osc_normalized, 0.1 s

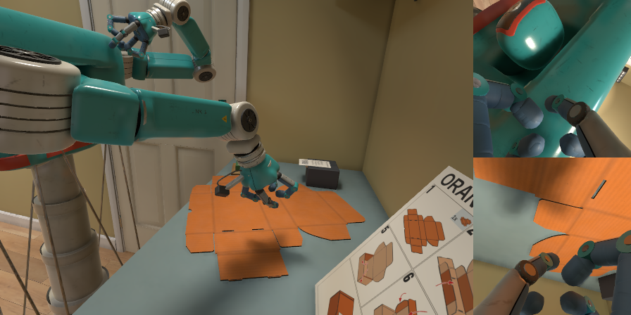R 608 -34 112, 40 27 -88, 11 93 34, 6, tips 0 0 123, 20 0 91, 0 20 91, -20 0 91. L 160 98 454, -55 -64 -53, 54 -76 36, 6, tips 0 0 123, 19 0 91, 0 -19 91, -19 0 91. Base. Camera 606 -529 373, -16 94 -30, 98 18 2

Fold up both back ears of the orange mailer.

[0.000, 0.000, 0.000, 0.000, 0.000, 0.000, 0.90, 0.000, 0.000, 0.000, 0.000, 0.000, 0.000, 0.000, 0.000, 0.000, 0.000, 0.000, 0.000, 0.086, -0.034, 0.061, -0.052, 0.367, 0.117, 0.91, 0.000, 0.000, 0.000, 0.000, 0.000, 0.000, 0.000, 0.000, 0.000, 0.000, 0.000, 0.000, 0.000, 0.000, 0.000]
